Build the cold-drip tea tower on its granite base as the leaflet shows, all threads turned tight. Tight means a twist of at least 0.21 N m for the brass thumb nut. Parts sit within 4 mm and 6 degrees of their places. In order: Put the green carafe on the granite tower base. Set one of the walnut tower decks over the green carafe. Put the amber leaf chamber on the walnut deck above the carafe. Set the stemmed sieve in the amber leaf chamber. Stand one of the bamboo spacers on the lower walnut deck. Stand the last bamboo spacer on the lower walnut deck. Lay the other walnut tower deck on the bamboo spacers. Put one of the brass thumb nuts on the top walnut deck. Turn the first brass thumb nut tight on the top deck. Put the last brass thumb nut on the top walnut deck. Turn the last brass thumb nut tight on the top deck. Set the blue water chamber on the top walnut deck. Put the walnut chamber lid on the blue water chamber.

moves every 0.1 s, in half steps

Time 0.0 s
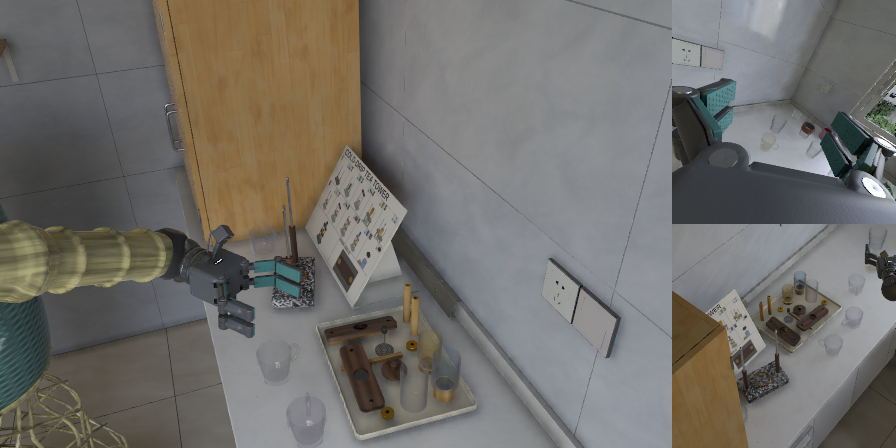C532 R467641419586508449450490414112e382574352

hold
R503504503501498503500
R509510510502496507500
R521522519503494514500
R530534527505490521500
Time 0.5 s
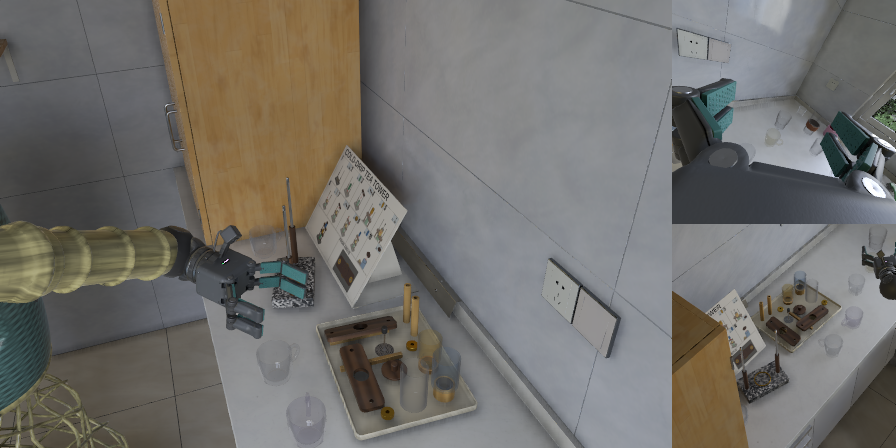C532 R471644421586515452454488412112e383575352

R538544534507486526500
R542550536508484529500
R543552538509484531500
R545552539509484531500
R544552541509484531500
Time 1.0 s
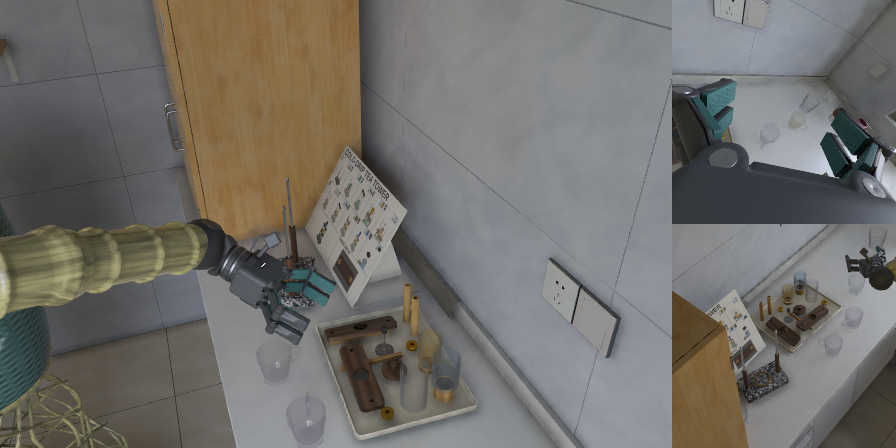C532 R483658431584542466470484406112e389579353

R542552540510482534500
R545550539511482532500
R545552539509482531500
R544552541509482531500
R542552540509484531500
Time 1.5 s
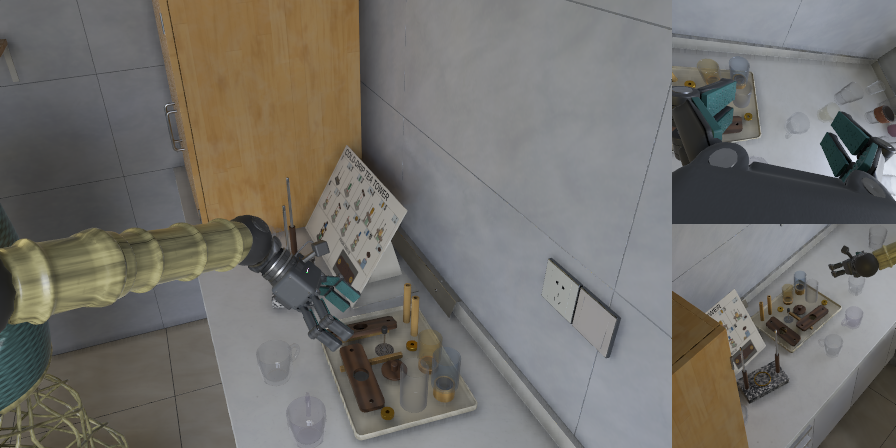C532 R495673442571568482489486402112e397584357

R542550540509484531500
R542550540509484531500
R542552540511482532500
R542552540511482532500
R542548536509484531500
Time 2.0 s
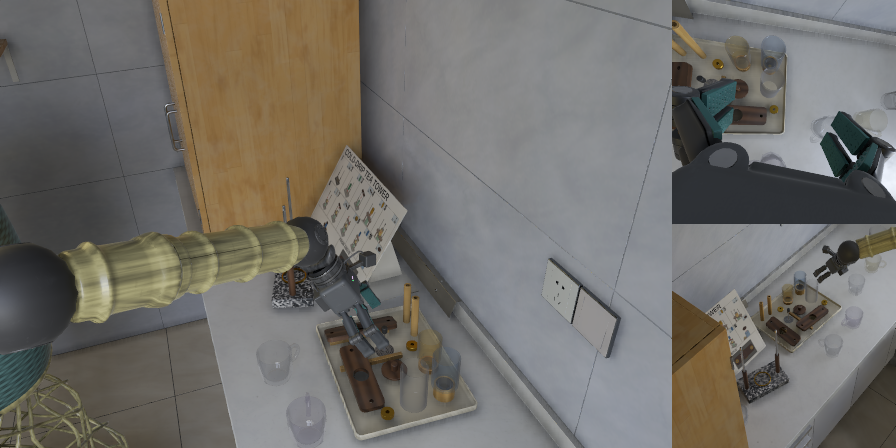C532 R507687452549587498507494400112e408591365

R538544534508486529500
R530536529507488522500
R518524520505492515500
R509512510503496508500
hold
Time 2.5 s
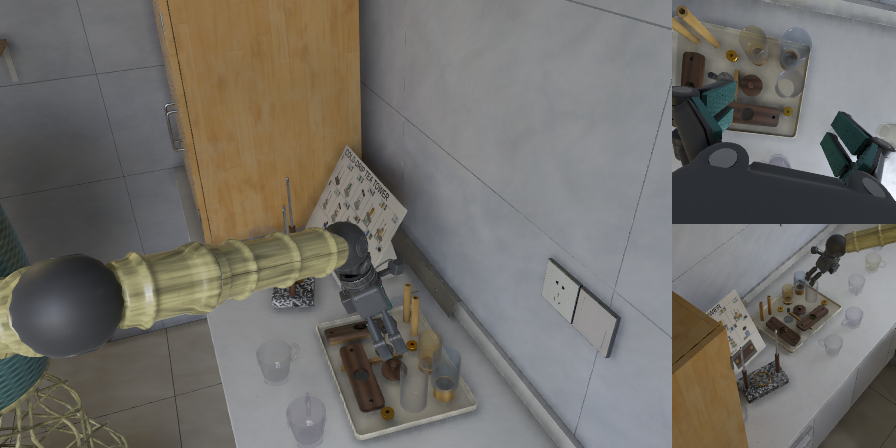C532 R513694458535594505515500401112e417599371

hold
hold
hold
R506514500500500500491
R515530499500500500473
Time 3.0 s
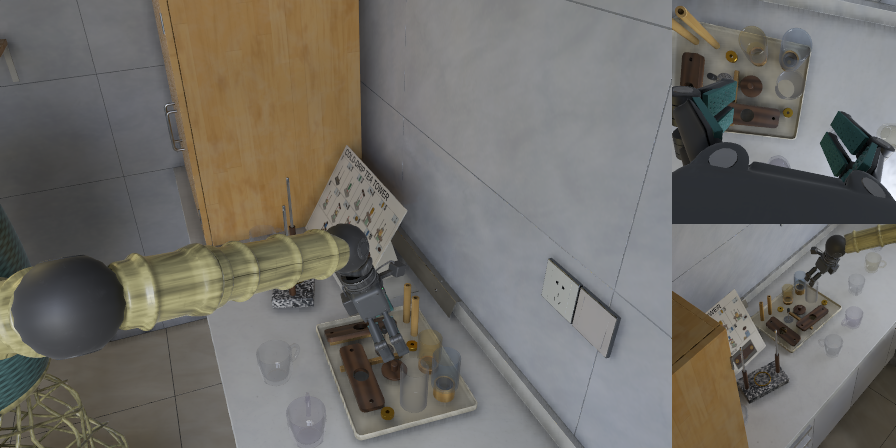C532 R514696458535594506515500401106e417599371

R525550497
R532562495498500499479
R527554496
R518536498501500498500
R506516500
